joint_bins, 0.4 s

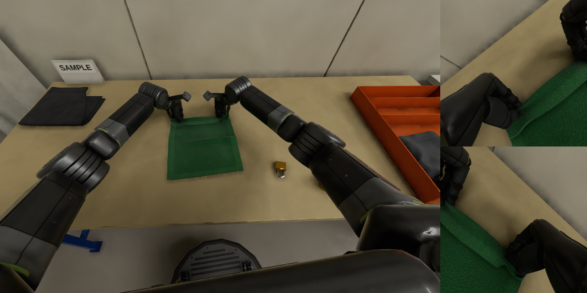R joints 62 13 -57 51 44 -54 24, 666 -90 18, -5 11 -99, 98 17 -3, 0, tips 17 39 122, 21 46 124, 3 46 124, -13 47 122, -28 49 109. L joints 64 11 -60 48 46 -53 25, 670 82 19, -5 -10 -99, -98 18 4, 1, tips 15 -32 125, 22 -47 125, 3 -48 126, -13 -47 121, -28 -49 109. Torso joints 304. Base. Head -8 52. Camera 81 -11 586, 58 -9 -81, -14 -99 0

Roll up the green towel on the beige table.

126 138 128 153 115 129 141 0 128 128 128 128 128 128 128 128 128 128 128 128 128 128 128 123 142 128 161 110 129 148 0 128 128 128 128 128 128 128 128 128 128 128 128 128 128 128 128 128 128 128 128 128
